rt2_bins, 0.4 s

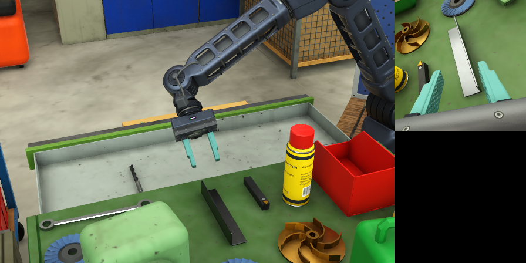R 833 -454 197, 57 59 -57, 62 -77 -16, 50. Camera 1775 13 911, -76 -39 -52, -45 89 -2

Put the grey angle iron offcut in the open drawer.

0 162 155 115 98 125 146 139
